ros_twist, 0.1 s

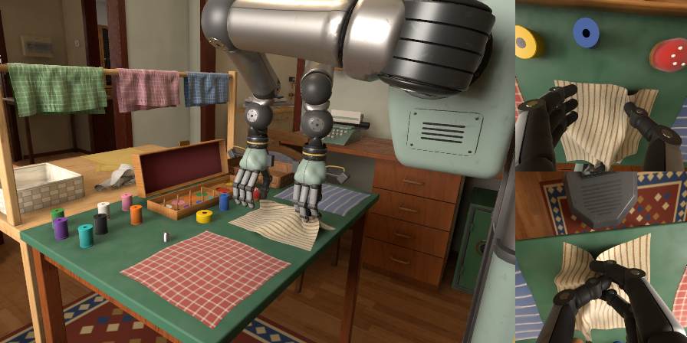R 324 -47 52, -1 0 -100, 7 100 0, 0, tips 0 4 139, 23 -7 140, 0 16 149, -23 -6 140. L 496 -55 54, 0 1 -100, -8 -100 -1, 69, tips 0 44 145, 23 -43 147, 0 -43 146, -23 -43 147. Base. Camera 18 729 389, 50 -82 -27, -85 -53 4

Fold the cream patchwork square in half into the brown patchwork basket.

right_twist: {linear: {x: 0.000, y: 0.000, z: 0.000}, angular: {x: 0.00, y: 0.00, z: 0.00}}
right_gripper: {position: 0.000}
right_thumb: {thumb_x: 0.000, thumb_y: 0.000, thumb_z: 0.000}
right_index: {index_x: 0.000, index_y: 0.000, index_z: 0.000}
right_middle: {middle_x: 0.000, middle_y: 0.000, middle_z: 0.000}
right_ring: {ring_x: 0.000, ring_y: 0.000, ring_z: 0.000}
left_twist: {linear: {x: -0.027, y: 0.017, z: -0.037}, angular: {x: 0.09, y: 0.00, z: -0.09}}
left_gripper: {position: 0.069}
left_thumb: {thumb_x: 0.000, thumb_y: 0.000, thumb_z: 0.000}
left_index: {index_x: 0.000, index_y: 0.000, index_z: 0.000}
left_middle: {middle_x: 0.000, middle_y: 0.000, middle_z: 0.000}
left_ring: {ring_x: 0.000, ring_y: 0.000, ring_z: 0.000}
cmd_vel: {linear: {x: 0.000, y: 0.000}, angular: {z: 0.00}}
